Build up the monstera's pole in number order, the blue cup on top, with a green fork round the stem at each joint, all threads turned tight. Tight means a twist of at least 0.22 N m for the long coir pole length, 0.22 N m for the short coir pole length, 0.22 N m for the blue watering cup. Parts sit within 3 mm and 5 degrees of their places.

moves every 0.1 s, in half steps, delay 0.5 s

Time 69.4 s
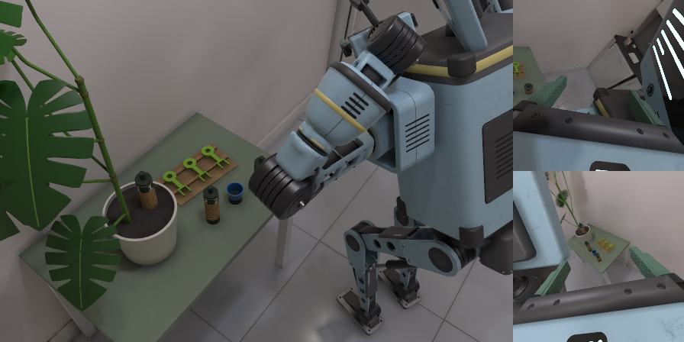C550 R607634543415547478478505597110e682670590 L561637460505547588590459517110e514668384

hold
B500501501
B501504505
B502507511
B504511517
B505515522
B505518526
B506521531
B507524536
B508527540
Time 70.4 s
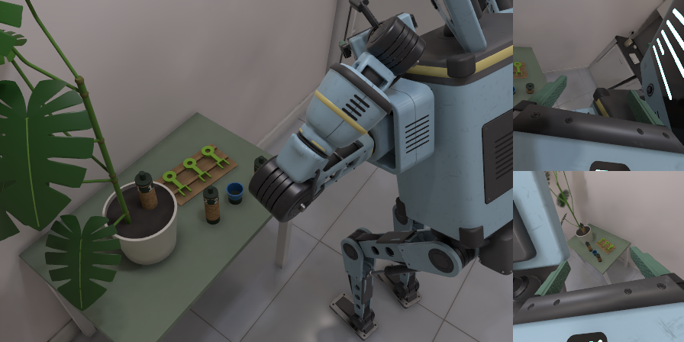C550 R603634542415547476476505597110e675670591 L560637458503547588589459519110e514668379

B509530543
B509532547
B509533549
B510536552
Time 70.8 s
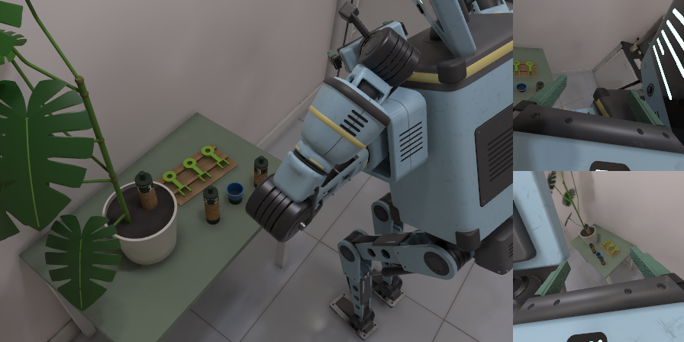C550 R588634536417547469468505594110e653670591 L552637449496547588587459526110e513668365

B510537554
B510538556
B510538557
B510538557
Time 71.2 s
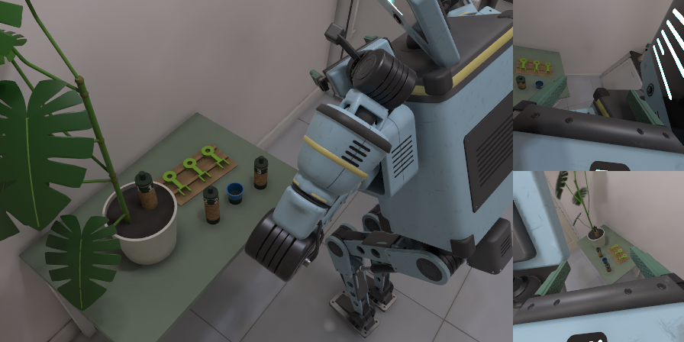C550 R564634525423547458455505589110e621670588 L540637433484547587583459538110e514668344

B510539556
B511538556
B511538556
B510536553
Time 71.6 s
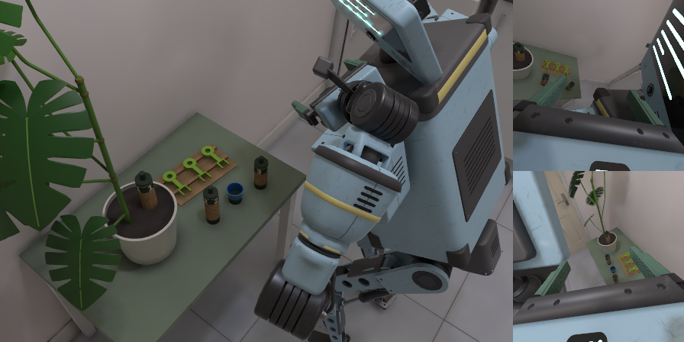C550 R538634506431547446441505580110e583670578 L530637412469547583575459551110e519668319

B509535551
B509533549
B509531546
B508529542
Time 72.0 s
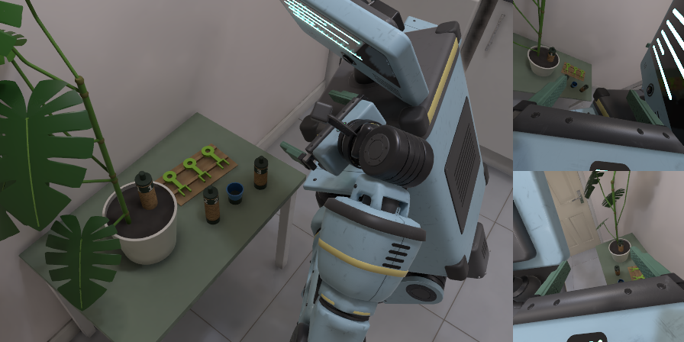C550 R515634482441547434427505569110e547670561 L523637388455547576565459564110e528668295

B507526538
B507523535
B506521531
B505517525
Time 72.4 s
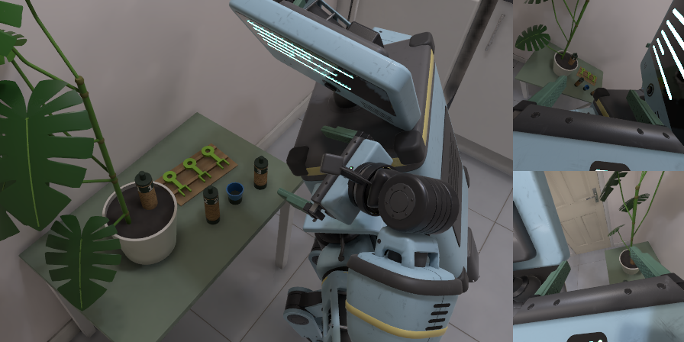C550 R498634458452547426418505557110e518670541 L521637366444547568555459573110e540668276

B504513519
B503510515
B502507510
hold
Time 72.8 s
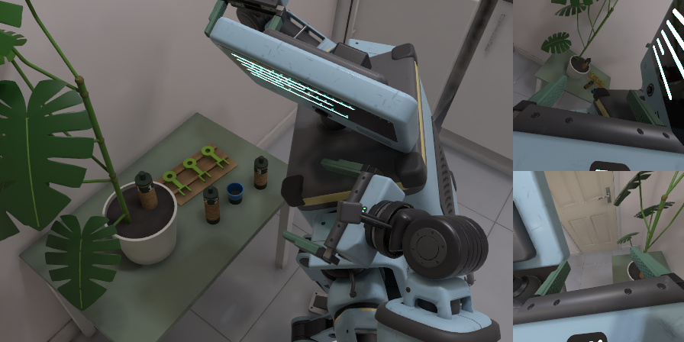C550 R488634439461547421412505547110e499670525 L521637350437547561546459579110e550668263

hold
hold
hold
hold
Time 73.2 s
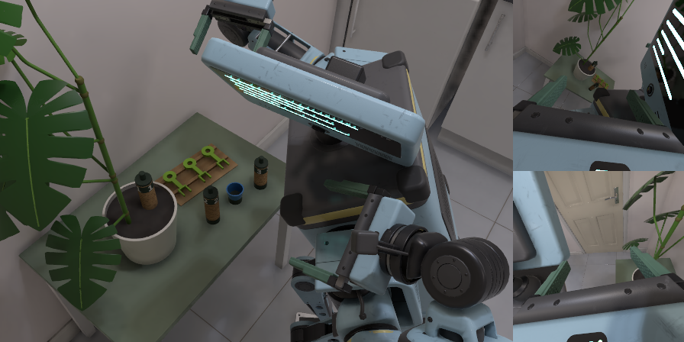C550 R484634429465547419409505542110e492670517 L522637342433547558541459581110e555668258

hold
hold
hold
R493522510503498500500
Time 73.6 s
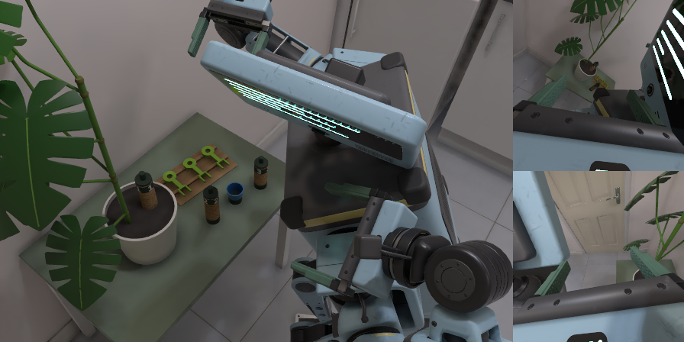C550 R484634429465547419409505542110e492670517 L522637342433547557541459581110e555668258

R484546518506496499500
R477568528507492500500
R473582535510490500500
R469592540513490499500
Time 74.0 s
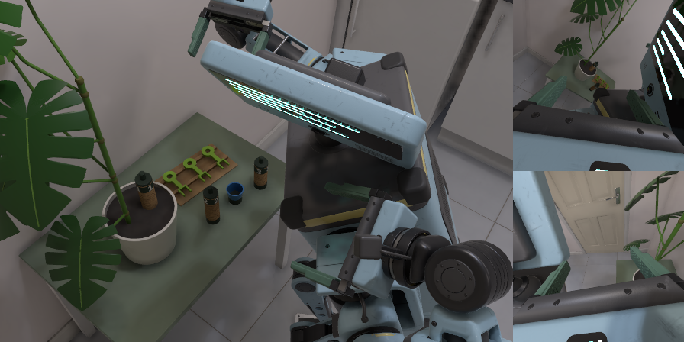C550 R484634429466547419409505542110e492670517 L522637342433547557541459581110e555668258

R469594540513490499460
R469594540513490499460
R469594540513490499460
R469594540510490500467
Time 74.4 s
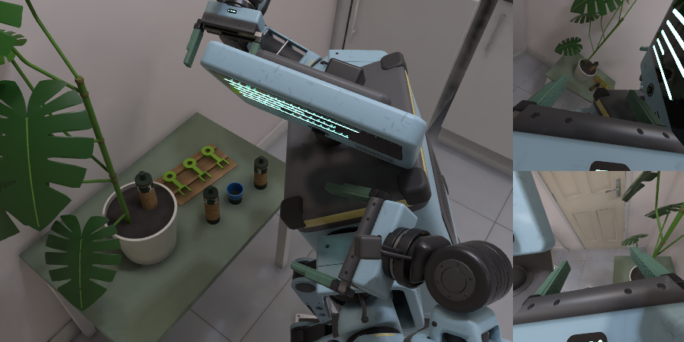C550 R480647434470552420407503537110e495682522 L522637342433547557541459581110e555668258

R469592540510490500500
R469594540513490499500
R468594541513490499500
R468592541513490499500
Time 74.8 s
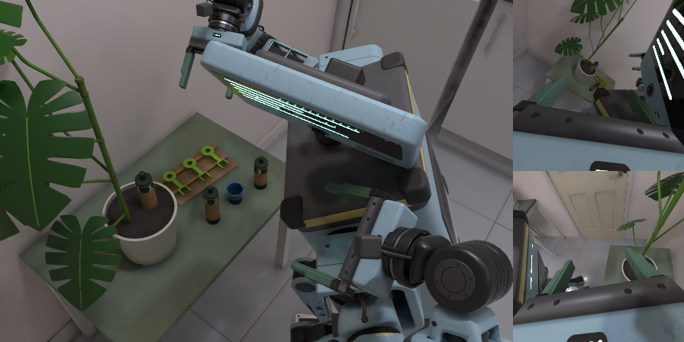C550 R473669443477559423404501529079e503698527 L522637342433547557541459581110e555668258

R468592538513490499500
R467594540513490499500
R468594541513490499500
R468592541513492499500
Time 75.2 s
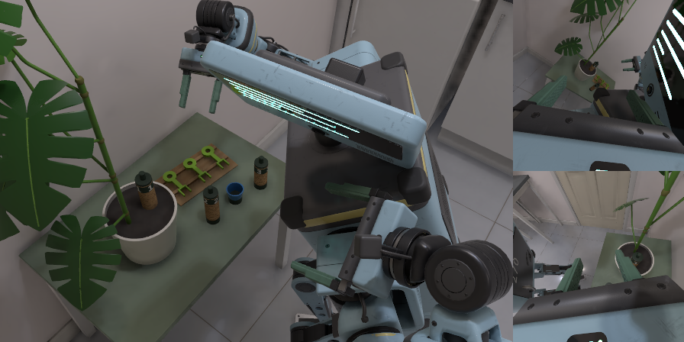C550 R466689452483565426402499522060e512710530 L522637342433547557541459581110e555668258

R468592541513492499500
R469592540512490501500
R469594540512490501500
R468592541513490499500
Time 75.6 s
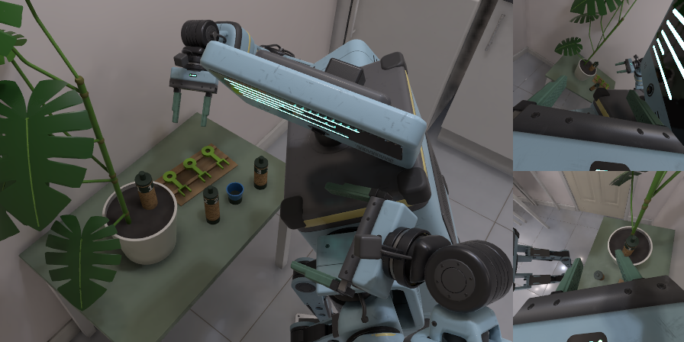C550 R460710461489572431401498513060e519716531 L522637342433547557541459581110e555668258

R468592541513490499500
R467592540512490501500
R467592540512490501500
R468592541513490499500
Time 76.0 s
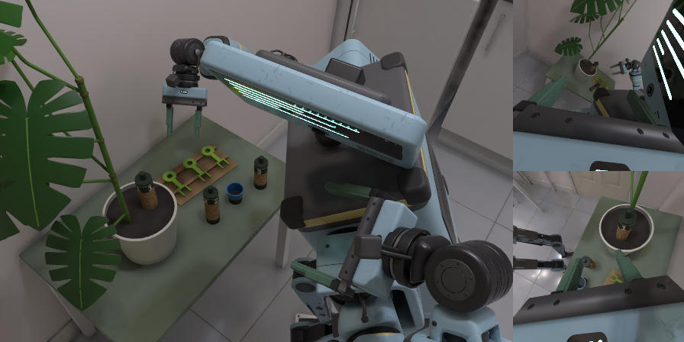C550 R453731470494578437400497506060e521720531 L522637342433547557541459581110e555668258

R468592541514492500500
R467592540513492502500
R468592541512490501500
R469588540510490500500
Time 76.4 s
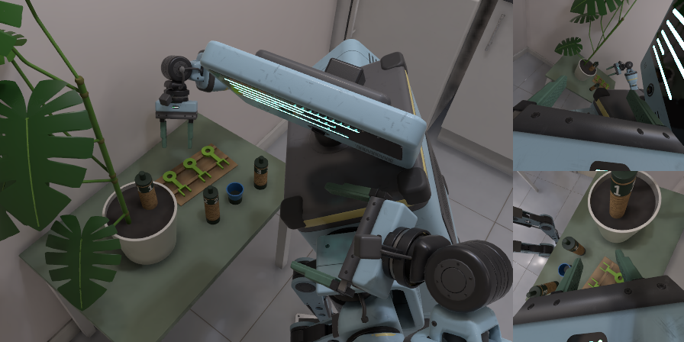C550 R446751479500583444400498497060e519723527 L522637342433547557541459581110e555668258

R470580535510492500500
R478558524509496501500
R487536515506498502500
R493518510504498501500
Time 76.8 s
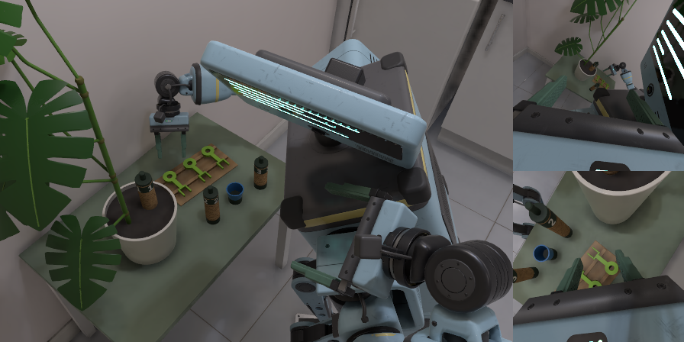C550 R440772488504588452401499489060e514725522 L522637342433547557541459582110e555668258

R497508505
hold
R500502500
hold
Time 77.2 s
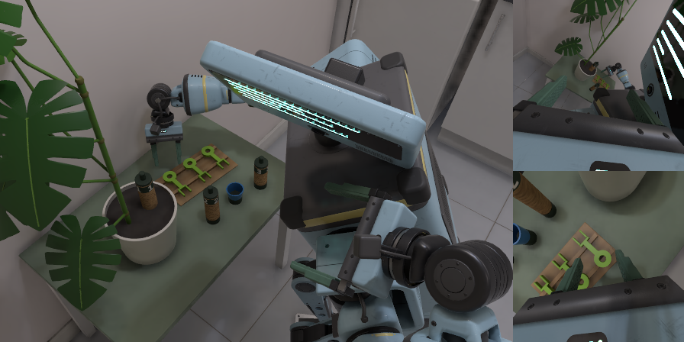C550 R435786494507590457401500485060e508726517 L522637342433547557541459582110e555668258

hold
hold
R500516497
R499536494
R500546493
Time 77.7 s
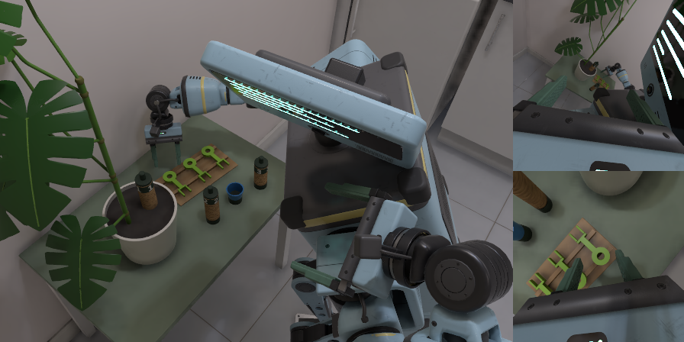C550 R435787495507591458401500484060e508726516 L522637342433547557541459581110e555668258

R499544494
R500536497
R500528500
R501524498
R500522500
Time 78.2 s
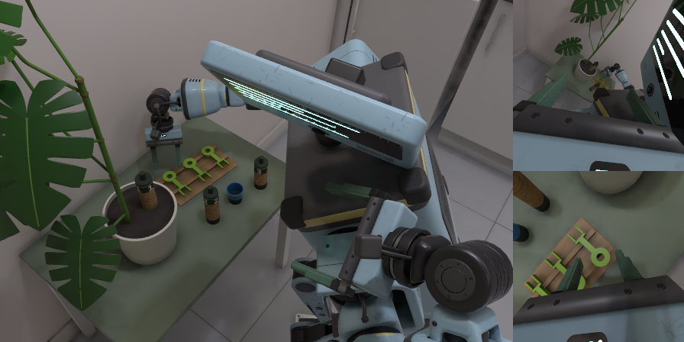C550 R435792494507591458401500484060e507728514 L522637342433547557541459581110e555668258

hold
hold
R500500500
R500500500500500500480
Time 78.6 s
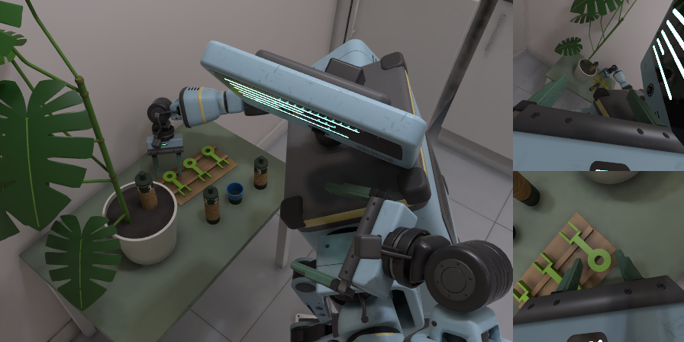C550 R435799493507591458401500484060e505729511 L522637342433547557541459581110e555668258

hold
hold
hold
R500500500500500500495
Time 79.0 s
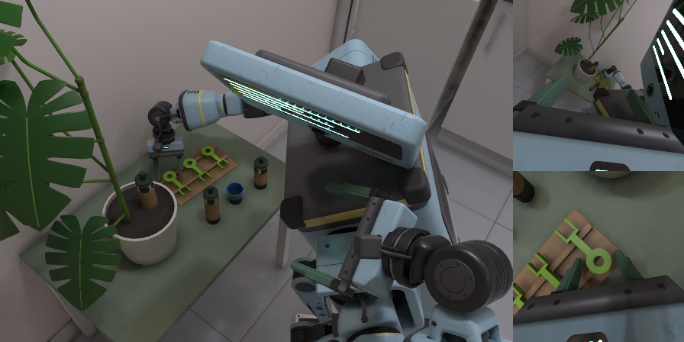C550 R435801493507591458401500484060e505730510 L522637342433547557541459581110e555668258

hold
hold
R500476500
R501448498
